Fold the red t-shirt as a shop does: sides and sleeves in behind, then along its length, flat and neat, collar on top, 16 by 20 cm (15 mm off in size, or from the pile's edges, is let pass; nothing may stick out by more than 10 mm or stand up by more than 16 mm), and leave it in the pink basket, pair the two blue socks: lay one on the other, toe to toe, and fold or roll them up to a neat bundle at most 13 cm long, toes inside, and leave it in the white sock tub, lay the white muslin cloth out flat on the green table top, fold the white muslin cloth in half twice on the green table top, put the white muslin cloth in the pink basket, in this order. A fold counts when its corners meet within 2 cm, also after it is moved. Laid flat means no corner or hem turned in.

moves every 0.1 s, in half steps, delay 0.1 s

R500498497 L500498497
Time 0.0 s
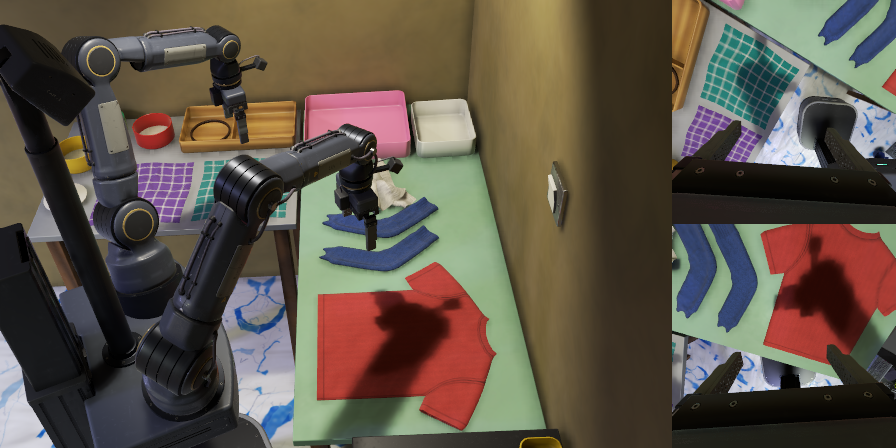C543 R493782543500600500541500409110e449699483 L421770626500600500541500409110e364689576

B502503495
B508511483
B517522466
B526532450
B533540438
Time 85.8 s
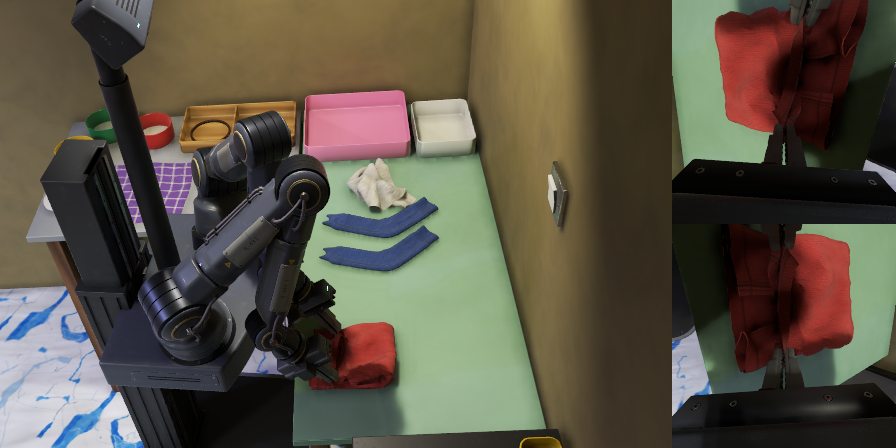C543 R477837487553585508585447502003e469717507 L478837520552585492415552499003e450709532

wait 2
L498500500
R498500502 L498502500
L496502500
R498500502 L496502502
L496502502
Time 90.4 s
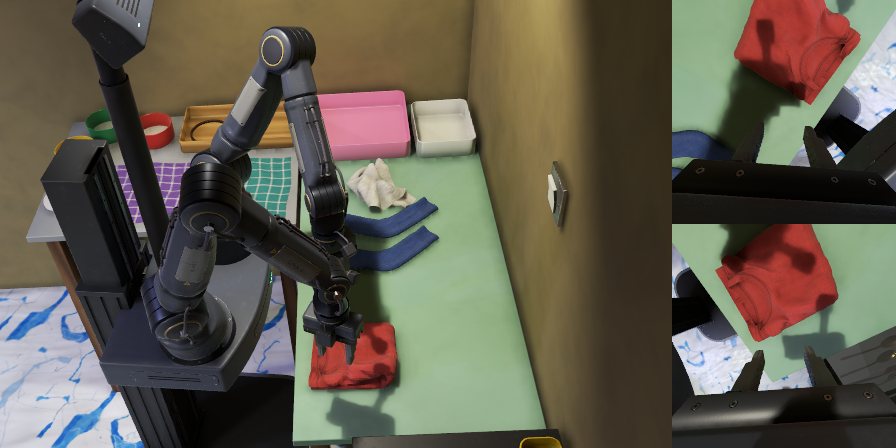C543 R481811483500600500589500455057e436690469 L479811538500600494413497451057e459694591

R533474495500528500503 L526474552508472501503
R526480496500522500500 L520480544506478500500
R518486497500516500500 L515486533506484500500
R510492499 L508492519
hold
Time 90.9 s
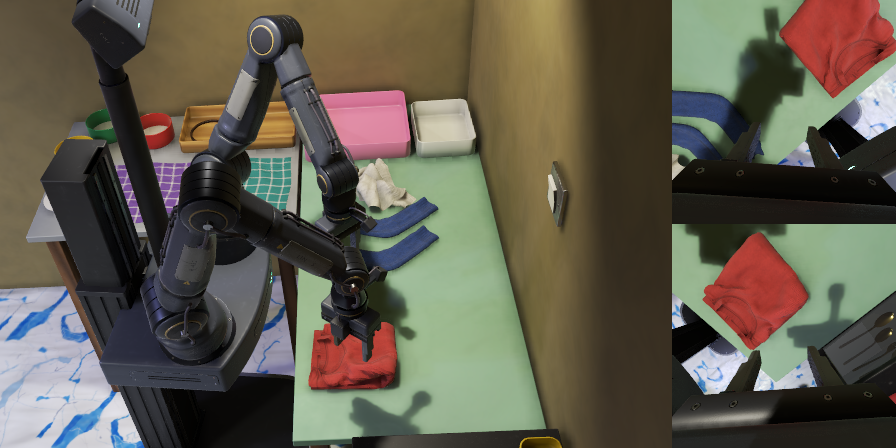C543 R488806482500600500578500438060e437690469 L484806549500600500425500434060e454692596

hold
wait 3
R496500498
hold
hold
hold
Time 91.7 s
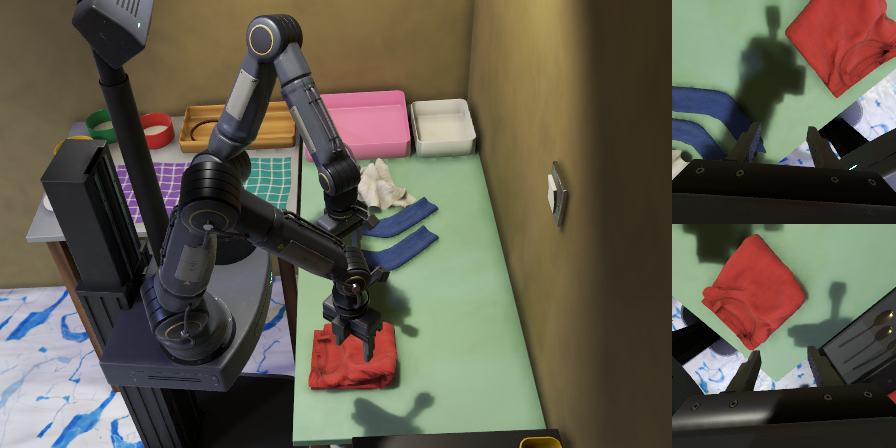C543 R488806481500600500578500438060e437690469 L485806549500600500425500434060e454692596

R505498506498506504503 L496500496500494500500
R515500513495514508509 L497500490500486498506
R524504522495520512500 L496502480498480496500
R530508527495526516517 L496504472498476496510
R532514529493530517500 L495508463498472496500
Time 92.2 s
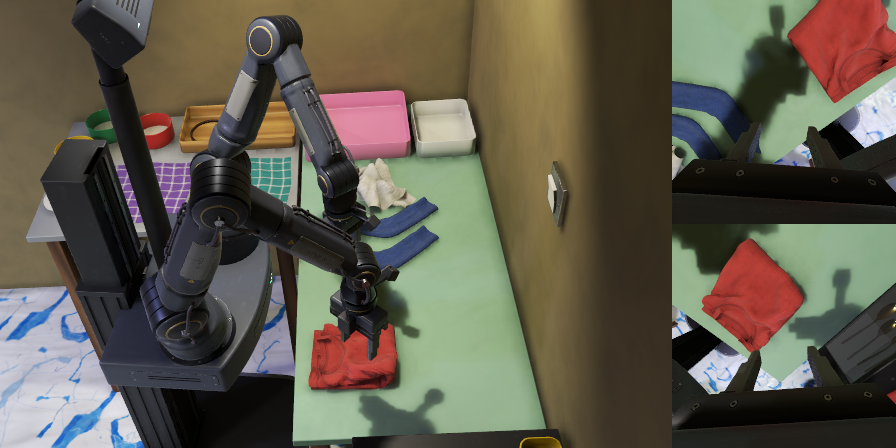C543 R492807485493600498571503430067e444693475 L484806546502600500432501427070e455692592

R532520531493532517510 L493510457498470496505
R530524531492532519500 L492514453498470496500
R528528530492534519507 L492516449498468496504
R524532530492534519500 L492520447498468496500
R520534528492534519508 L492522445498468496505
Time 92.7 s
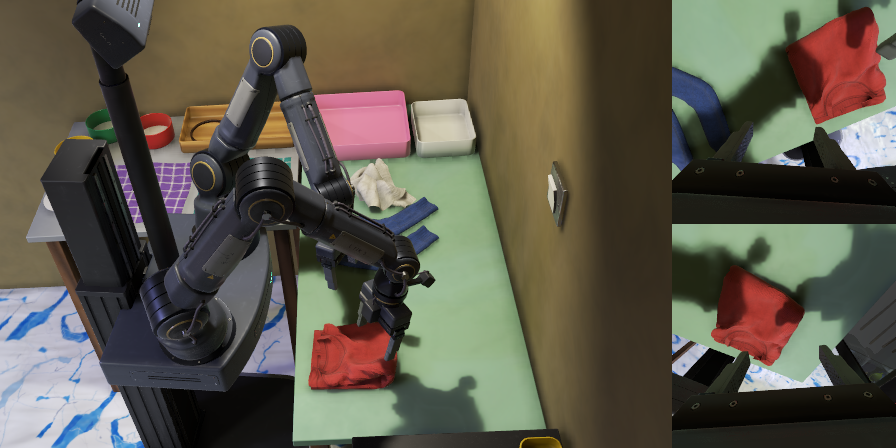C543 R501813492475597496546508412091e461703486 L483810534505600500455502411079e457693580

R518536526494534520500 L491524443498470496500
R516538525492534519500 L491528439498470494500
R514544525490530519500 L491536437498468494500
R510548527489526517500 L489546433497468494500
R506554525489524515500 L489558433497468494500
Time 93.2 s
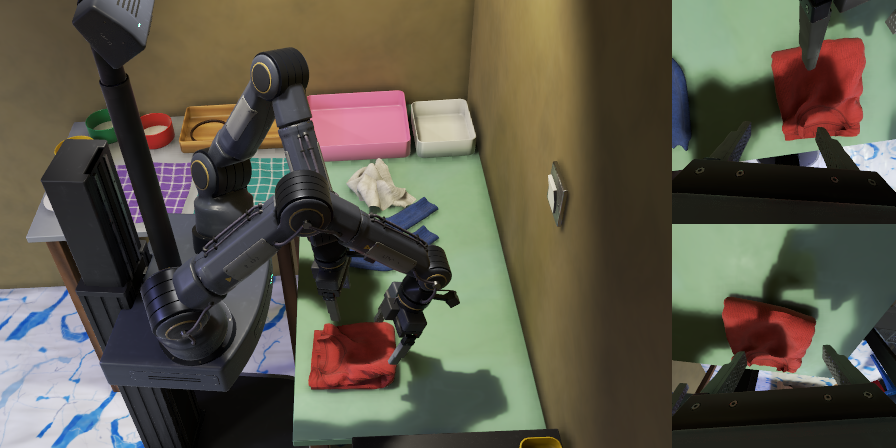C543 R505823499457590498518506402099e474719493 L481818519510600501481502402084e458698559

R504556520491520513500e536568529 L489562433497472494500
R503548516493516511500 L493556443497478494500
R501536514493512507500 L493542457496484496500
R499518508496506504500 L496522480498490498500
hold
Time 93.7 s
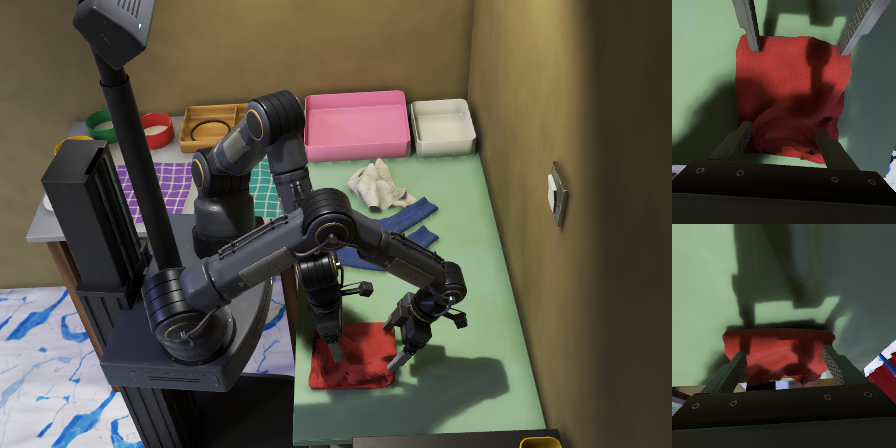C543 R506835504447585499502500400099e480732498 L480832504514599500502500400084e455706540

L498500502
hold
R498500500
R498504500
R498508500
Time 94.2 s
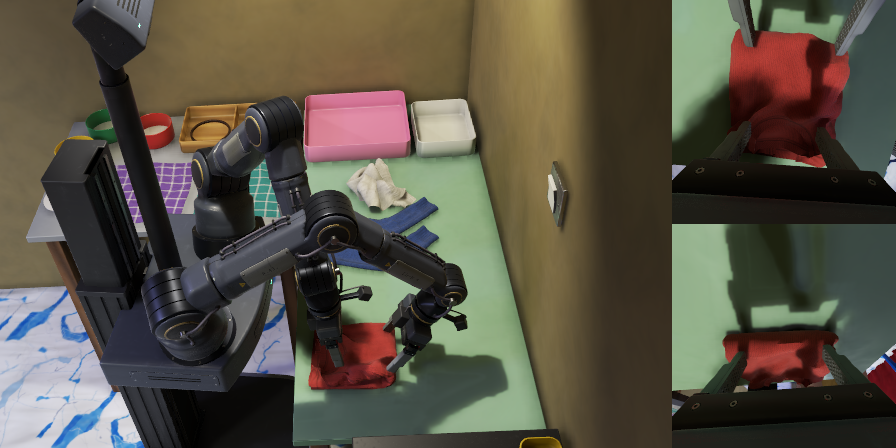C543 R506836504447585498502500400099e480732498 L480832504514599501503500400084e455707540

R498510502
R498510502
R498510500
R498512500 L498498500
R498512500
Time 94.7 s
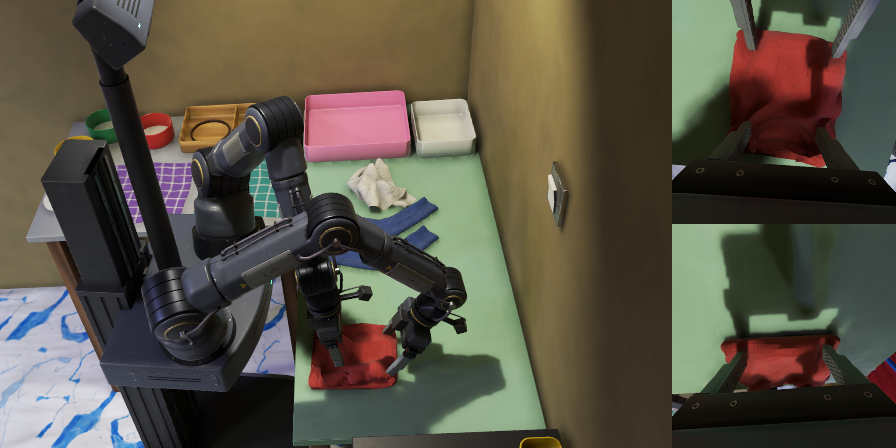C543 R506839504447585499502500400099e481734498 L480832504514599501503500400084e455707540

R498512502
R498510502500502500500
hold
R496504500500500500500
R498498500
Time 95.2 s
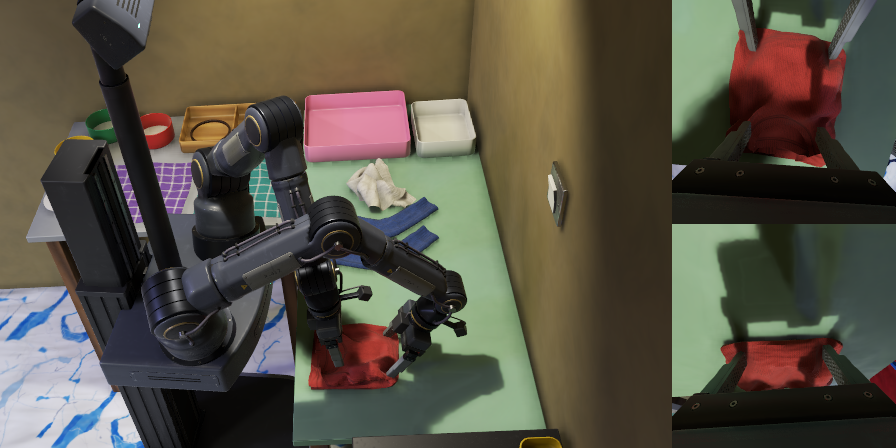C543 R506840504447585499502500400099e482736498 L479832504514599501503500400084e455707540

hold
hold
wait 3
R496502500 L502508500
L504518500
L506524502
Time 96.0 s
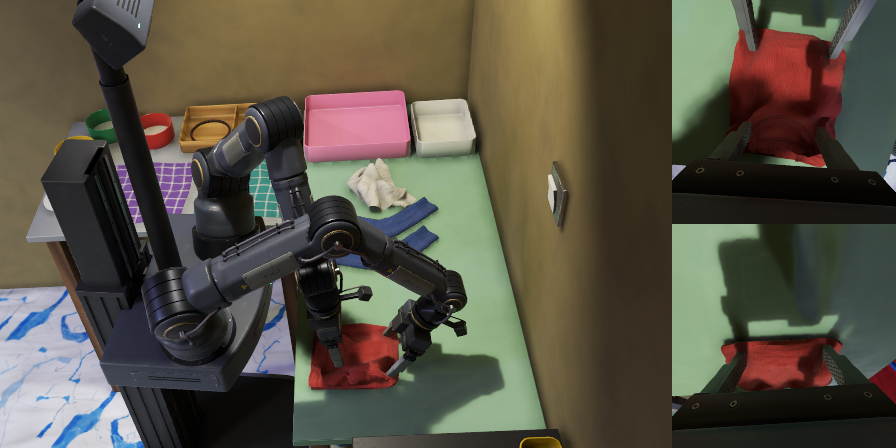C543 R506840504447585499502500400099e482735498 L480833504514599501503500400084e456708539

L506524500500500500497
L506522500
R498502500498500500500 L506522500
L504514502
hold
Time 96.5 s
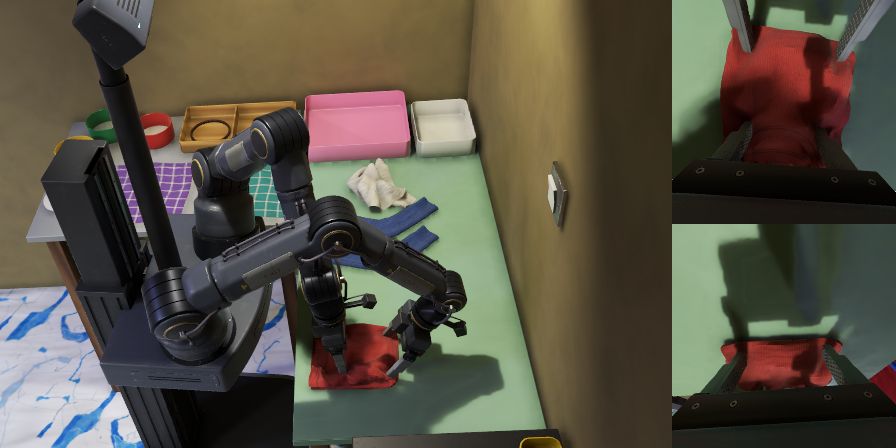C543 R506840504447585499502500400099e482735498 L482840504514599501503500400081e458712536

hold
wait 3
L494500500
L490500499498502500503
L484502501
L480502500500500500506
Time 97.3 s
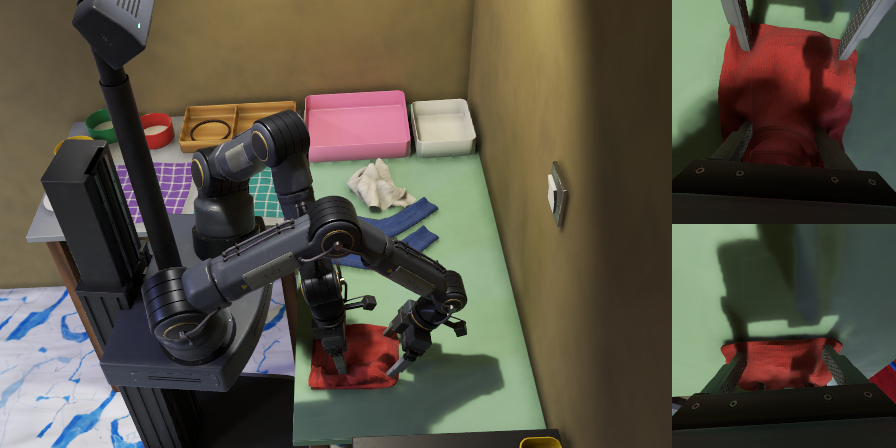C543 R506840504447585499502500400099e482736498 L481840504514599500502500400081e457712535

L478502500
L476502500500500500503
L476500500
L474500500500500500504
L476500500
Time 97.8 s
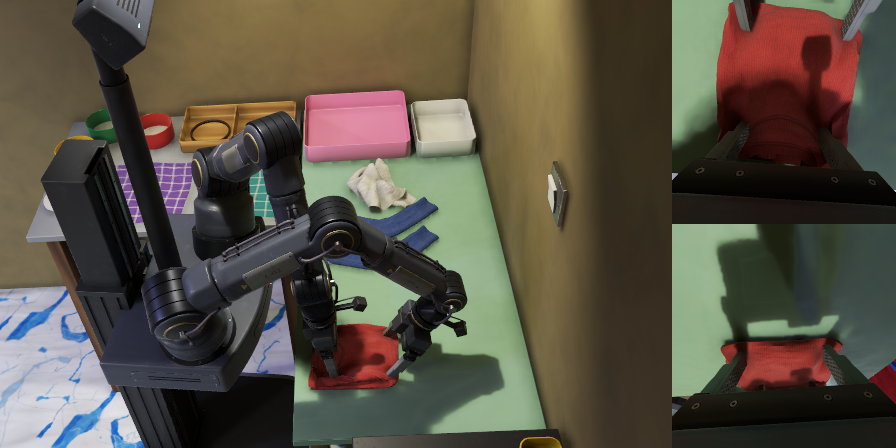C543 R506840504447585499502500400099e482736498 L475840504514599500502500400094e453711533

L474500500500500500505
L474500500
L474498500500500500503
L478500500
L480500500
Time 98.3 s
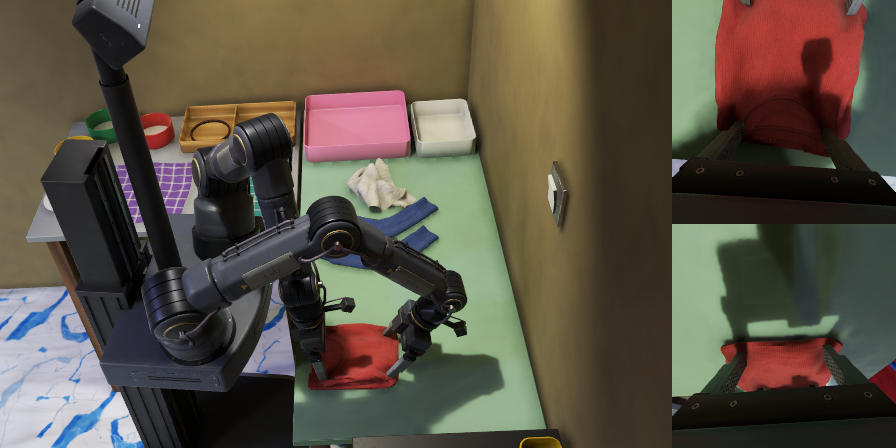C543 R506840504447585499502500400099e482736498 L469840504514599500502500400102e449710531

L486500501
hold
L496498500
L498498500500500500503
L498498500500502500503
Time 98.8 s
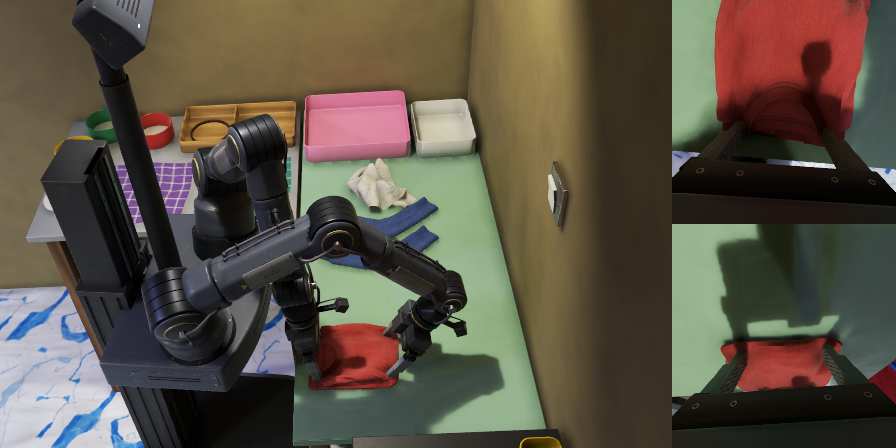C543 R506840504447585499502500400099e482736498 L467841504514599500502500400102e447710530

L498500500500502500503
L498500500500500500497
hold
hold
hold
R504488500 L500484502500500502500
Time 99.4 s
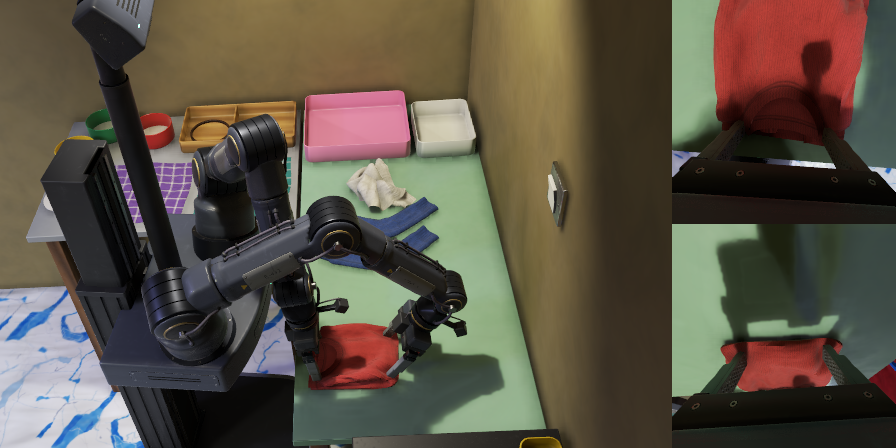C543 R506840504447585499502500400099e482736498 L467841504514599500502500400102e447710530

R510472501 L504468504500500506494
R512456497500498494500 L509454511499500508500
R509450493501494490500 L512450519499500510491
R505446482503490484500 L519446538499500510500
R504448476506486480500 L526448554499500508489
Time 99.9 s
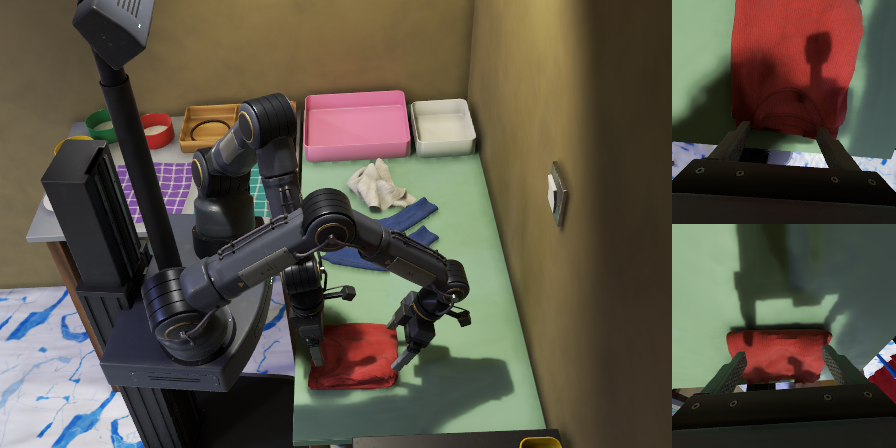C543 R509830502453588498506501400099e478727497 L470830508507600500502500400087e454703544

R502448472508486479500 L531452567499500508500
R500450470506486478500 L532456571499500508492
R498454470506484480500 L530464569500500506500e523482588
R496454470506480478500 L529470563498500504494
R491456467506478478500 L527474556494500502500
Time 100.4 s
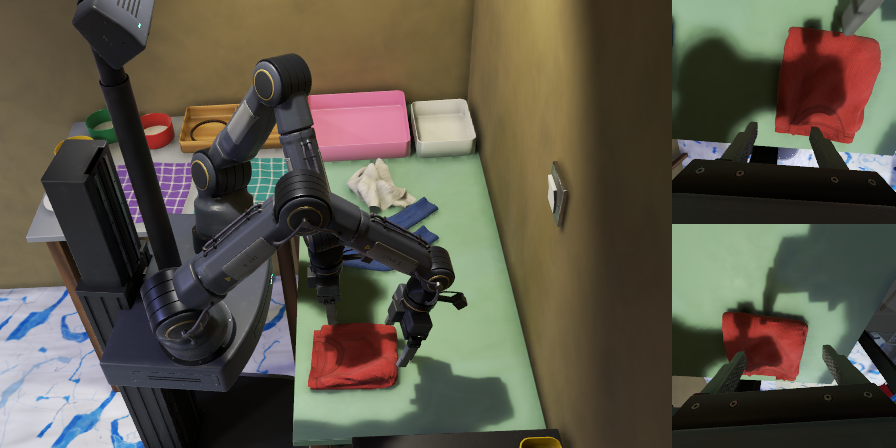C543 R509818494471596498521505402099e467710489 L478819525501600498502498400062e460697567

R485458467504476478500 L524478550492500501495
R481458462504474476500 L524480550490500499500
R477458462504474476500 L524482548490500499496
R473462462504476478500 L521484542490500499500
R473466464503478482500 L519488536492500499497
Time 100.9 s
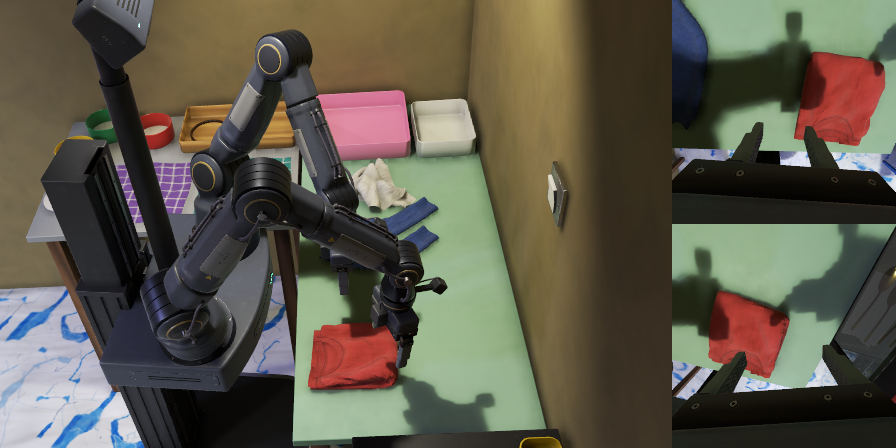C543 R505808485491600498543502410099e452697480 L485814537501599490502490401053e459694584

R476474470503482484500 L514494529494500500500
R482482478503488488500 L510496521496500500500
R489490489500494494500 L505498510
L502498504498498500500
L498500500
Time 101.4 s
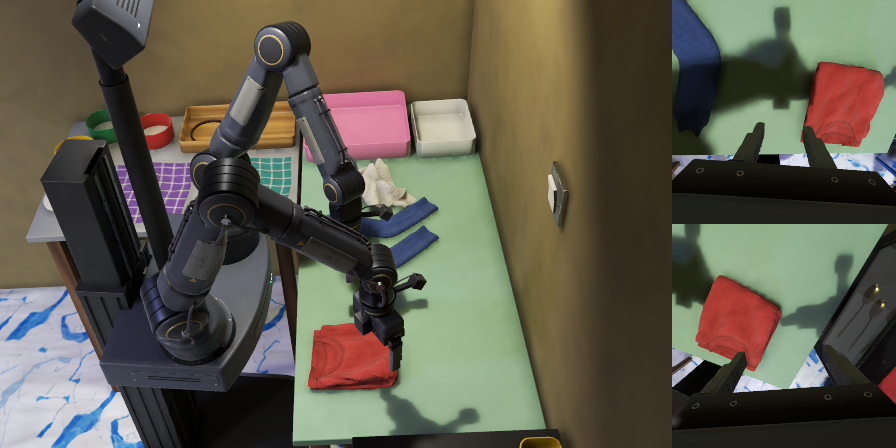C543 R501804480500600499552499414099e443692474 L487813542501599486502486401050e458694590

L498500500500500500500
L498500498
L499506486
L498514472500500500497
L500526456498502500500
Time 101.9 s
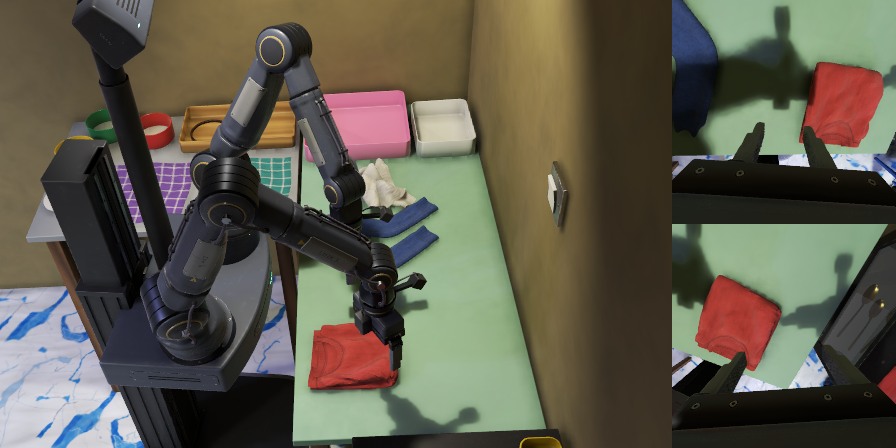C543 R501804480500600499551499414099e443692474 L487815539501599486502486401050e460695588

L500536448
L500544446498504500500
L500550448498504500495
L500554454
L499558462498502500500
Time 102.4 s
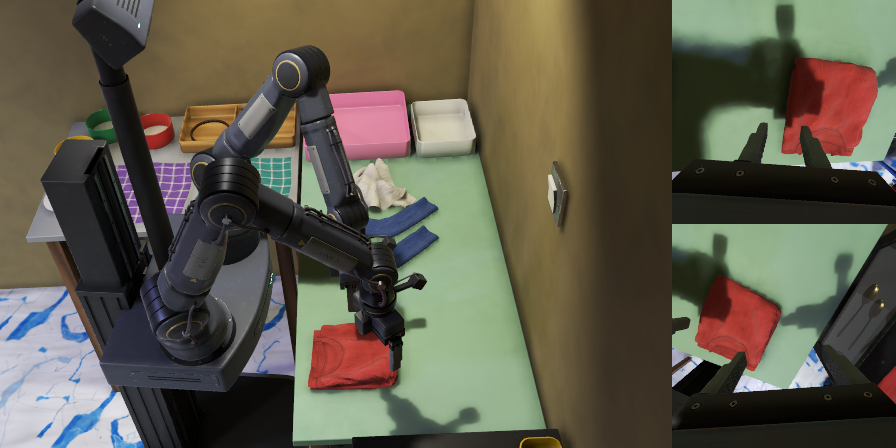C543 R501804480500600499551499414099e443692474 L488827526500599485499485401042e470703573

L500560474
L501558482
L499548488500500500500
L499536492
R498498500 L498520498
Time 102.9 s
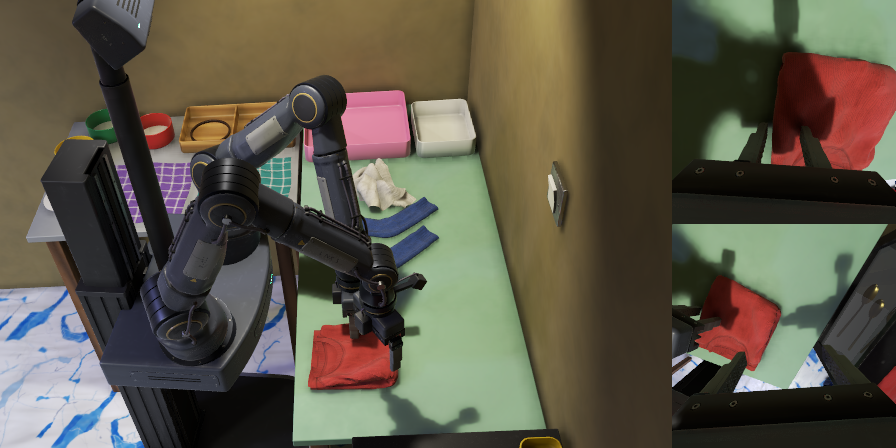C543 R501804480500600499551499414099e443692474 L488840521500599484499484401042e476712562

hold
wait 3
L498500500
L498502500
hold
L500502500
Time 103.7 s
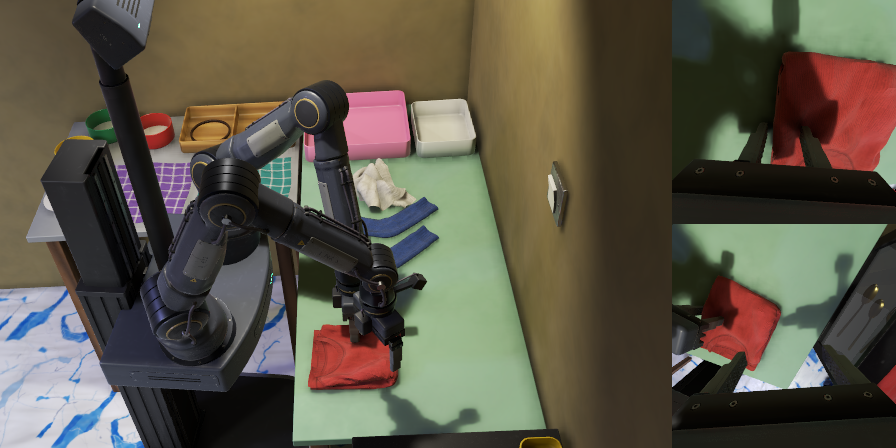C543 R501804479500600499551499414099e443692474 L488842521500599484499484401042e476713561

L498502500
L498504500
hold
hold
hold
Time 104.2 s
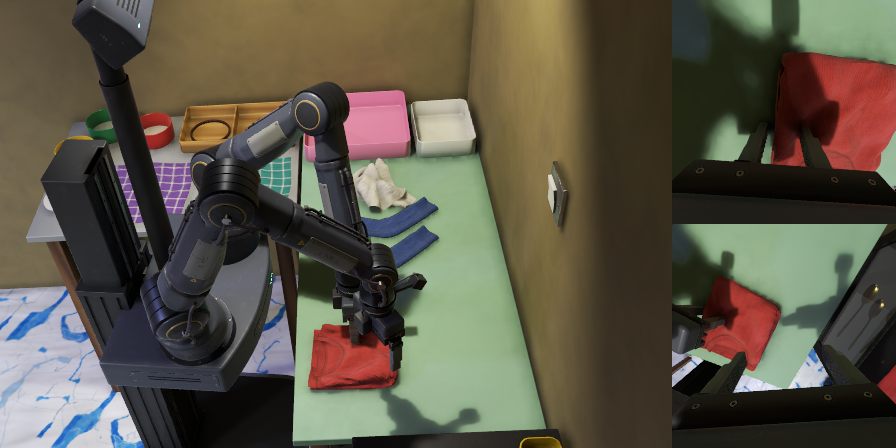C543 R501804479500600499551499414099e443692474 L488842521500599484499484401042e477713561

L498500502500500500496
L500500500
L500502498498500500496
L498502496
L498502498496500500496
L498500496496500500500
L498500496496500500496
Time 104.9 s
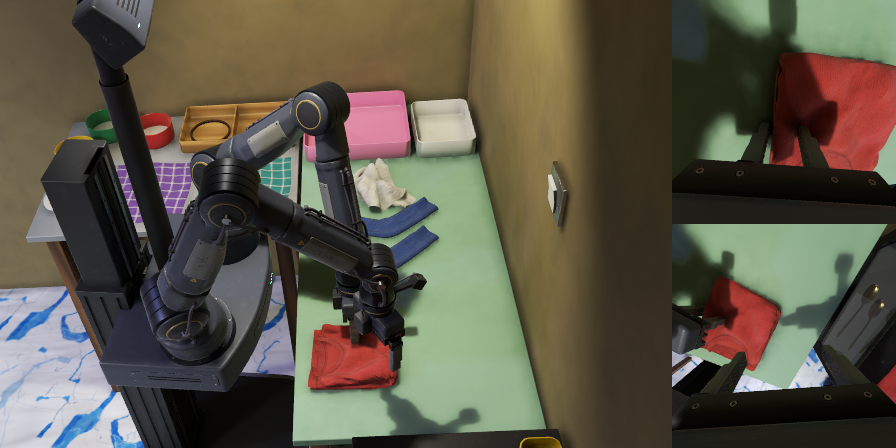C543 R501804479500600499551499414099e443692474 L488842520500598482499482402038e477713562

L498502494494500500500
L498502494492500501496
L498500496492500501496
L498502496492500499496
L498502494490500499496
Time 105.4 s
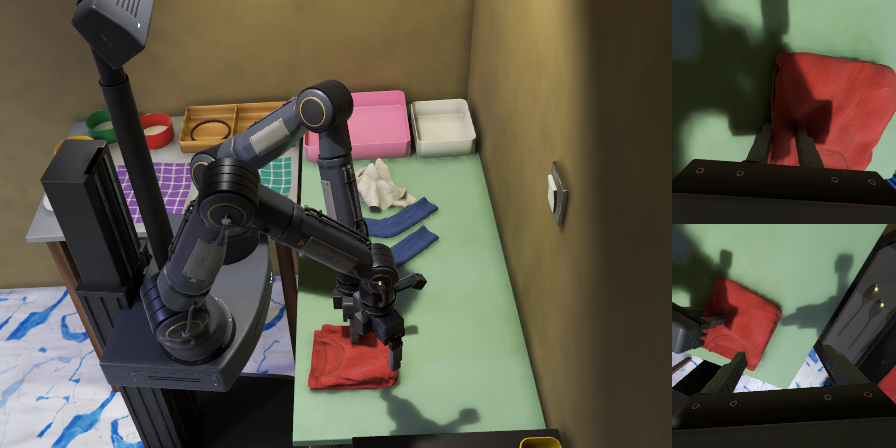C543 R501804480500600499551499414099e443692474 L489842519499597477499477403028e479714565

L498502496490500499496
L498502494488500501496
L498502494486500501496
L498502494482500501496
L498502494482500501496
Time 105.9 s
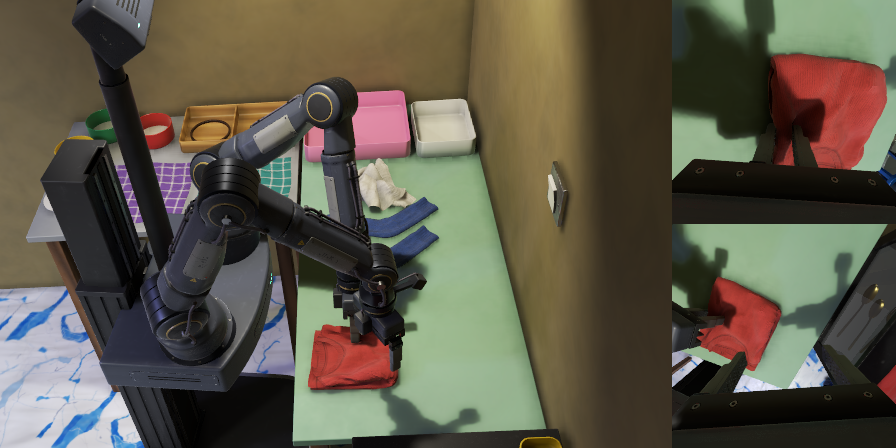C543 R501804480500600499551499414099e443692474 L489842518499594467499467406020e483717573

L498502494488500499500
L498502496494500500496
hold
L498502498500500500496
L498502500500500500500
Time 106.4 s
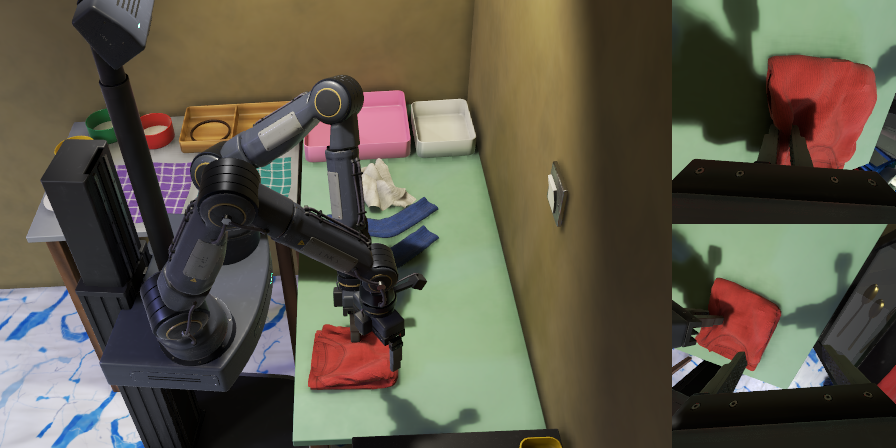C543 R501804480500600499551499414099e443692474 L489842517499592460498460408011e485719576

L498500500500500500497
hold
hold
hold
L498502502500500500497
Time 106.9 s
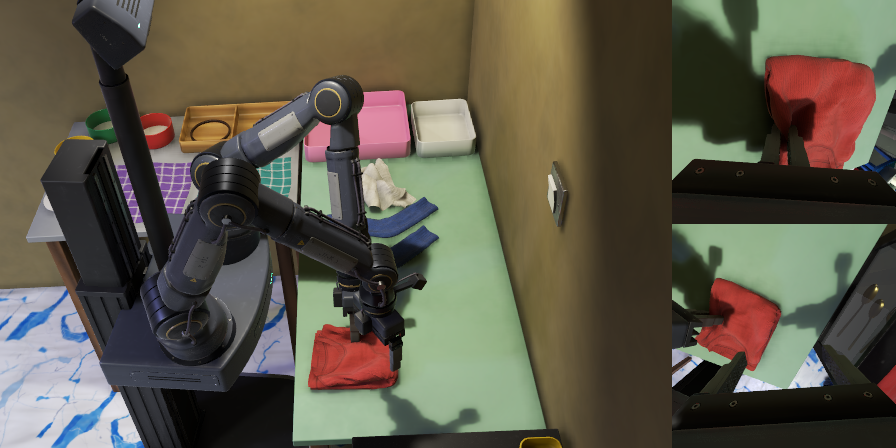C543 R501804480500600499551499414099e443692474 L488842517499592460498460408008e485719576

L498502502500500500505
L500502504502500500505
hold
hold
L498502502500498500505
hold
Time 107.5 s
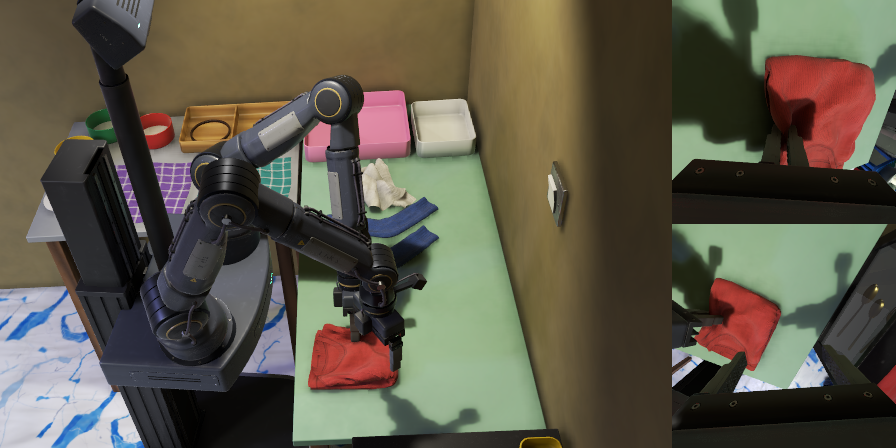C543 R501804479500600499551499414099e443692474 L489842517499592460498460408007e485719576

hold
L498502502502500500500
hold
hold
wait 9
L500492506
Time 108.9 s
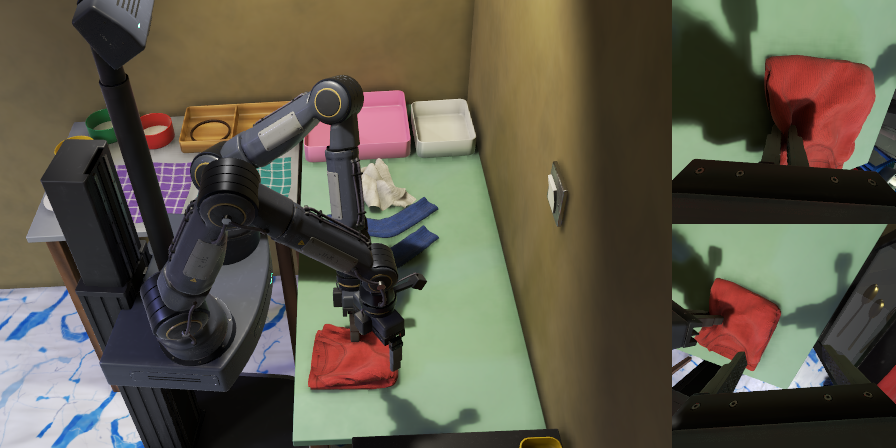C543 R501804480500600499551499414099e443692474 L488842517500592460499460408007e485719576

L499482508
L499468512
L497458514
L498448520
L498448522502500500500
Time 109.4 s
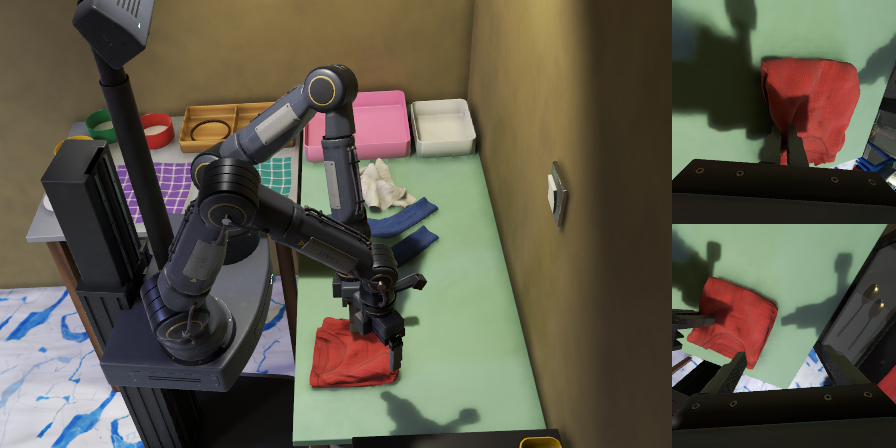C543 R501804479500600499551499414099e443692474 L488833520500592460499460408007e480713583

L498450524504500500500
L498456524504500500500
L498466522
L497476518502500500500
L497486510
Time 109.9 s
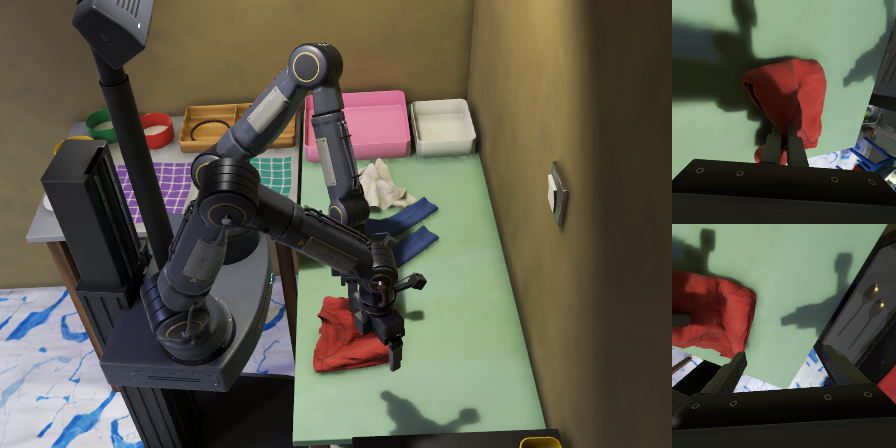C543 R501804480500600499551499414099e443692474 L488823525500593462499462407007e474706591

hold
hold
hold
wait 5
L498478504504500500500
L499456510506498500500
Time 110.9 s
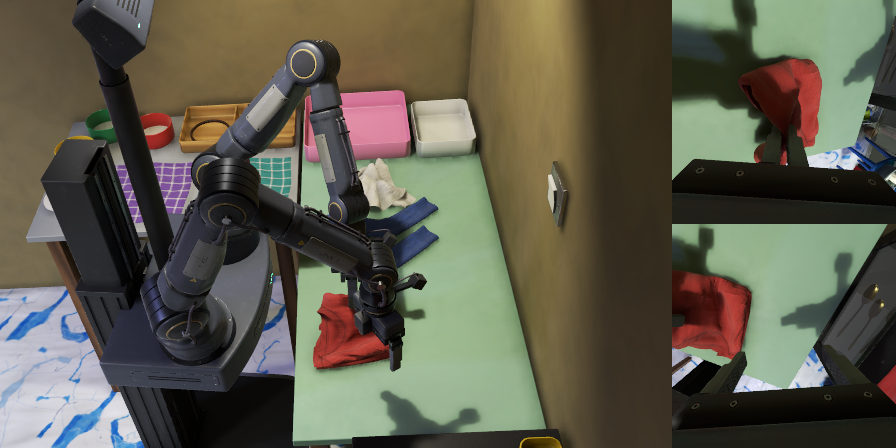C543 R501804480500600499551499414099e443692474 L488822526499593464499464407007e472704592

L499432518510498501500
L498420526514498501500
L497416534516496499500
L497424542514494499500e439468531
L498432552512488501500e439474539
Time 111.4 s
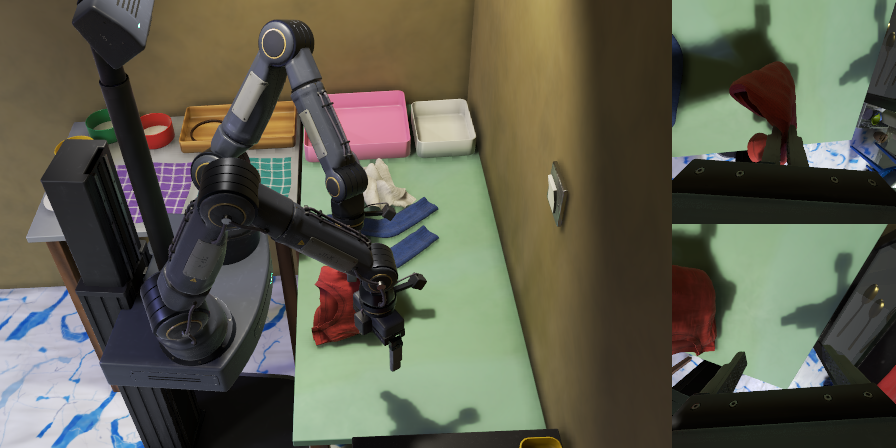C543 R501804479500600499551499414099e443692474 L488803533501597474502474403007e457694598

L499440562508482503500
L498448572504478500500
L497450584504476500500
L498454592504476500500
L500456598504478502500
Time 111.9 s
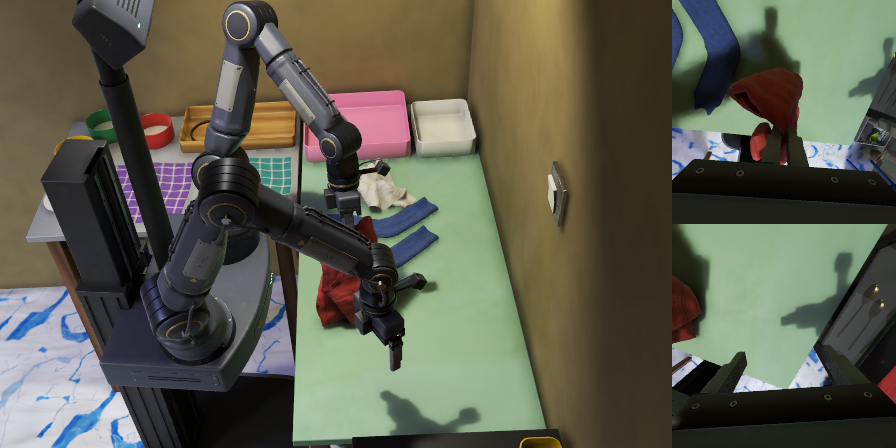C543 R501804480500600499551499414099e443692474 L488789553504598479521479405007e436689609

L502464602504478502500
L501468606504476500500
L503474607506476500500
L503480605506476500500
L506488601504476502500
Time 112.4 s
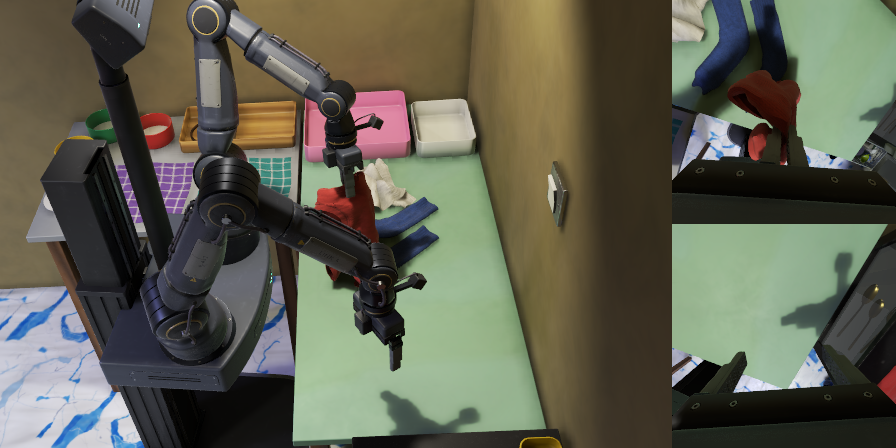C543 R501804480500600499551499414099e443692474 L489781579507598483540482410007e419688613

L504494597502474500500
L506496595502474500500
L508496597502474500500
L510496599502474500500
L510498599502474500500
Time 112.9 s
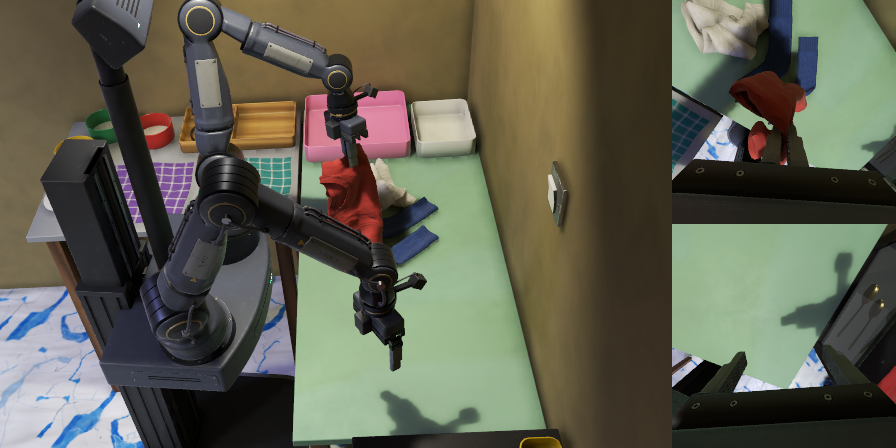C543 R501804480500600499551499414099e443692474 L491780604510599486559483421007e415687612

L510498599502474500500
L510498597502474500500
L512496599502474500500
L512496597502474500500
L514496599502474500500
